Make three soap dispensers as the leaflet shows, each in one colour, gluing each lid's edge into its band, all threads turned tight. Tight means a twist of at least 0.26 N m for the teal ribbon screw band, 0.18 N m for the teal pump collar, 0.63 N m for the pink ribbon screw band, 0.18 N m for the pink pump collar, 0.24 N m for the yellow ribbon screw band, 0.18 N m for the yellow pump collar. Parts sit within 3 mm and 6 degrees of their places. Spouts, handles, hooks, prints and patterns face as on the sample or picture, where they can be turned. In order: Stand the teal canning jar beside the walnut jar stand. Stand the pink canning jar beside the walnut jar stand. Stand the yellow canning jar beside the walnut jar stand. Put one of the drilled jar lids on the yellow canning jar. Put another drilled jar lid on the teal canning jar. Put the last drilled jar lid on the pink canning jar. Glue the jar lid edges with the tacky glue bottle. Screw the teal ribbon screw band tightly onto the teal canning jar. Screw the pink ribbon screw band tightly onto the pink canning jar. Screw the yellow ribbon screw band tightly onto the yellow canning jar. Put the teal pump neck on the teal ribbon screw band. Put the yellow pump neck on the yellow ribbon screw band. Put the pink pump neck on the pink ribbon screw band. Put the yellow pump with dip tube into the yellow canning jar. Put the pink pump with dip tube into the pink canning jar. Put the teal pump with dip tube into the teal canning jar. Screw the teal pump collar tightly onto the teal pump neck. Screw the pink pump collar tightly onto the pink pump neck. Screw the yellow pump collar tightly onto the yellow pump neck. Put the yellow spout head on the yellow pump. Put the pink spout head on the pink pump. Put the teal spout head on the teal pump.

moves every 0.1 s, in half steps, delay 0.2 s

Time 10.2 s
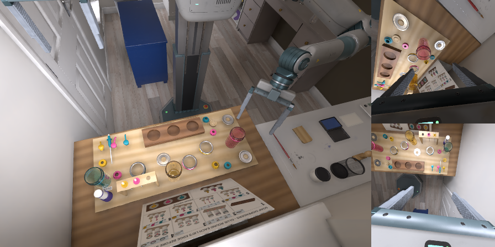C560 R423578354500600500402500480128e493467375 L577646335480589460586497449128e665584401

L553544611544472485500e504512514
L547532599538476487500e504510514
L538522583532480487500e502510510
L532516571526484489500
L524510555522488491500
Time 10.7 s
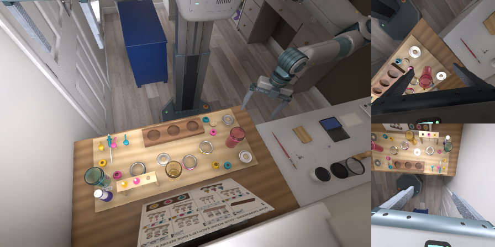C560 R423578354500600500402500480128e493467375 L589657358494599488595502469128e667587406

L517506540516492494500
L509502524510494496500
hold
L500498506
hold
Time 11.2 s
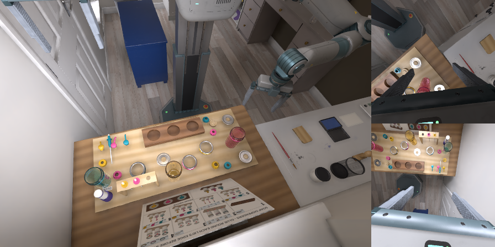C560 R423578354500600500402500480128e493467375 L593659367500600500597500477128e668588407

hold
hold
hold
L498496502
hold
L496496504
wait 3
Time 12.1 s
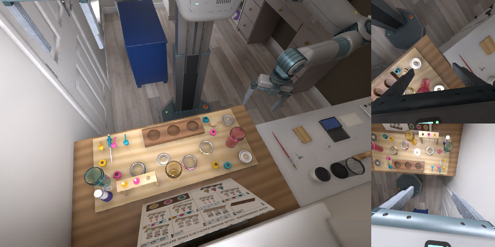C560 R423578354500600500402500480128e493467375 L593658367500600500597500477128e668588407

hold
R498500502
R496504496498500502500
R494510490496498504500
R489518480492496508500e508516484
R483526472488496510500e511524476
R477532467486494514500e515530470
R471538463487494518500e517534466
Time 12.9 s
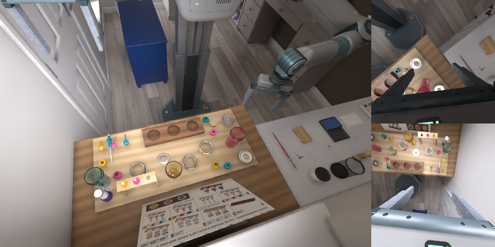C560 R423579352498600498402498479128e493467374 L593658367500600500597500477128e668588407

R465542461487494524500e519538463
R457544463487496528500e523544461
R447546469487496534500e525550457
R439546480489498538500e525556455
R432546494495500542500 L500498502
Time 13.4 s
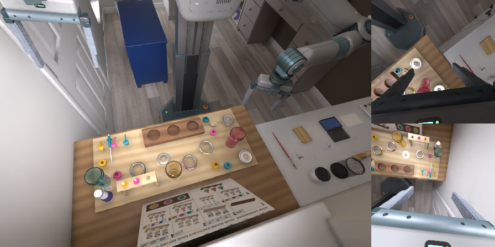C560 R417587344485598490404483476128e496474368 L593658367500600500597500477128e668588407

R426542508501502546500
R425538526507504550500e531572453
R425532546513506552500e533578455
R428528562526502555500e537586455
R438528566542490557500e543598455
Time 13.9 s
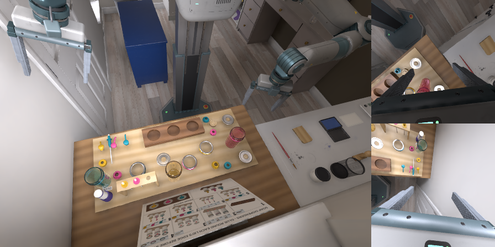C560 R404596342458590487413456476128e500485359 L593658367500600500597500477128e668588407

R455530553562476556500e549606459
R475534539575464550500
R491536526583460544500e549604473
R503536522585460538500e545598481
R509534526583466534500e538592485
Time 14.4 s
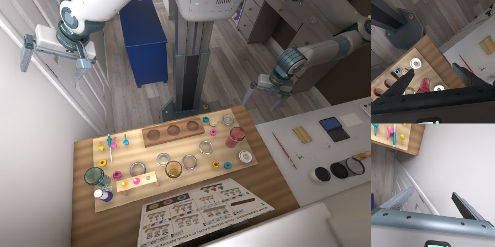C560 R393602353427569505438438453128e509505350 L593658367500600500597500477128e668588407

R515532530579472530500e538588491
R519528531573478524500e534578495
R521526529565482520500e528570497
R521522529556486516500e524560499
R521520527548488515500e518550499
